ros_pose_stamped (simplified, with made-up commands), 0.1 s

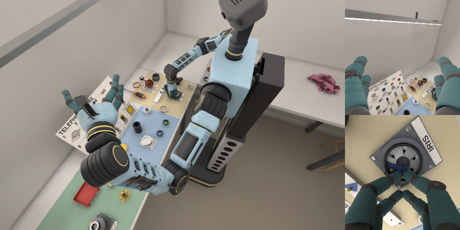R 372 -111 29, 0 0 -100, -80 60 0, 0, tips 19 -8 131, 19 9 132, -19 6 131, -19 -6 131. L 378 412 603, 69 -72 -7, -72 -69 6, 112, tips 19 66 131, 19 -66 131, -19 -66 131, -19 66 131. Base. Camera 70 616 937, 21 -52 -83, -93 -37 0
right_pose: {position: {x: 0.3716, y: -0.1113, z: 0.0292}, orientation: {x: 0.449, y: -0.894, z: -0.002, w: 0.001}}
right_gripper: {position: 0.0004}
right_thumb: {thumb_x: 0.0187, thumb_y: -0.0078, thumb_z: 0.1311}
right_index: {index_x: 0.0186, index_y: 0.0088, index_z: 0.1318}
right_middle: {middle_x: -0.0186, middle_y: 0.0065, middle_z: 0.1309}
right_ring: {ring_x: -0.0186, ring_y: -0.0064, ring_z: 0.1309}
left_pose: {position: {x: 0.3783, y: 0.4120, z: 0.6033}, orientation: {x: 0.680, y: -0.269, z: 0.618, w: 0.287}}
left_gripper: {position: 0.1117}
left_thumb: {thumb_x: 0.0186, thumb_y: 0.0661, thumb_z: 0.1310}
left_index: {index_x: 0.0186, index_y: -0.0662, index_z: 0.1310}
left_middle: {middle_x: -0.0186, middle_y: -0.0662, middle_z: 0.1310}
left_ring: {ring_x: -0.0186, ring_y: 0.0662, ring_z: 0.1310}
base: {forward: 0.0000, left: 0.0000, turn_left: 0.000}

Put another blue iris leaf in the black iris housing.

right_pose: {position: {x: 0.3719, y: -0.1109, z: 0.0289}, orientation: {x: 0.449, y: -0.894, z: -0.003, w: -0.001}}
right_gripper: {position: 0.0000}
right_thumb: {thumb_x: 0.0187, thumb_y: -0.0083, thumb_z: 0.1311}
right_index: {index_x: 0.0186, index_y: 0.0093, index_z: 0.1318}
right_middle: {middle_x: -0.0186, middle_y: 0.0080, middle_z: 0.1309}
right_ring: {ring_x: -0.0186, ring_y: -0.0069, ring_z: 0.1309}
left_pose: {position: {x: 0.3781, y: 0.4120, z: 0.6034}, orientation: {x: 0.680, y: -0.270, z: 0.619, w: 0.287}}
base: {forward: -0.0001, left: 0.0000, turn_left: 0.000}
